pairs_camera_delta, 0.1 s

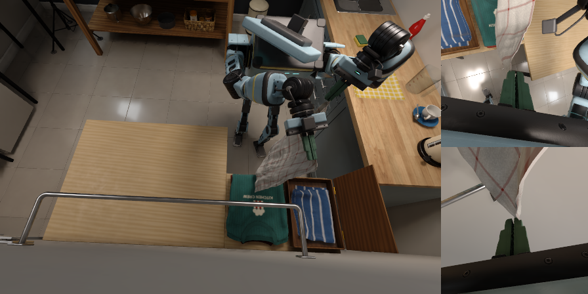R 275 27 613, 19 98 -4, 97 -20 -13, 2. L 379 -174 706, -43 61 67, -84 -54 -5, 2. Base. Camera 1131, 4 -42 -91

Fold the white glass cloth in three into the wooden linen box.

R: position x=+0 y=+1 z=+0 grip=-2 | L: position x=+0 y=+1 z=+0 rotation rx=+0.1 ry=+0.0 rz=+0.0 grip=-2 | base forward=+55 left=+2 turn_left=+4.7
